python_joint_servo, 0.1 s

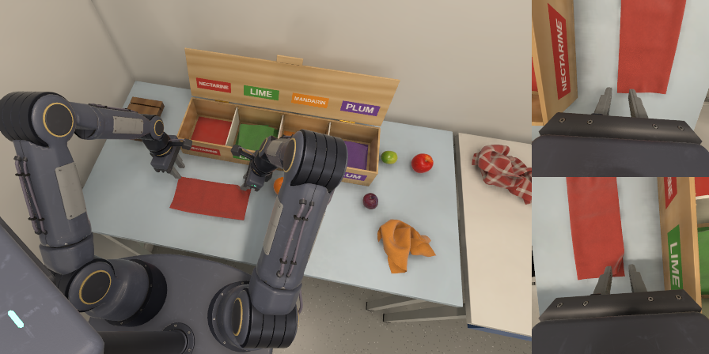R joints -9 48 -6 103 15 33 84, 452 -64 62, -5 40 -91, 100 -1 -6, 30. L joints -9 44 -13 103 -2 37 91, 454 161 61, -6 -17 -98, -100 2 6, 30. Torso joints 566. Base. Camera 40 -208 1003, 42 8 -90, 18 -98 0
right.servo_j([-0.161, 0.837, -0.100, 1.796, 0.267, 0.573, 1.467])
right.gripper.move(0.030)
left.servo_j([-0.158, 0.773, -0.223, 1.797, -0.034, 0.643, 1.589])
left.gripper.move(0.030)
torso.move(0.566)
base.move(0.000, 0.000, 0.000)

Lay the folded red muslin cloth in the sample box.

right.servo_j([-0.174, 0.783, -0.105, 1.825, 0.265, 0.582, 1.471])
left.servo_j([-0.170, 0.715, -0.230, 1.829, -0.038, 0.644, 1.586])
